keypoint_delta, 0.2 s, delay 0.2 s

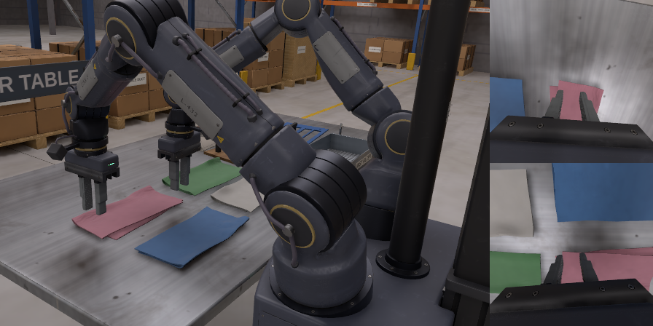R -138 421 1042, -1 100 0, -47 0 -88, 30. L -297 421 888, 0 100 0, -86 0 51, 30. Base. Camera 491, 2 33 94, 100 -5 0

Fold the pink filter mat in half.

R499504501497501497501501505 L501504498 B500500500
